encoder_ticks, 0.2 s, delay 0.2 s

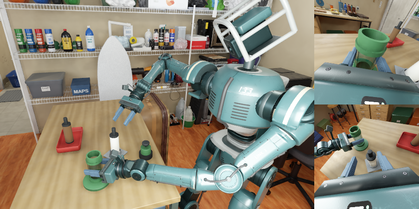R joints 61 100 -75 134 -123 26 34, 429 -329 178, 76 28 -58, 35 -94 0, 60. L joints 48 -10 -62 49 -140 6 -3, 607 -225 71, 62 -76 -20, -78 -63 0, 55. Torso joints 432. Base. Camera 745 405 628, -53 -74 -42, -82 57 2
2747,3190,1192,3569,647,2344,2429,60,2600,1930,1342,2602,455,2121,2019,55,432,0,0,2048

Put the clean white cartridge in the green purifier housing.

2734,3154,1180,3529,629,2328,2425,33,2600,1931,1338,2595,458,2121,2021,45,432,0,0,2048
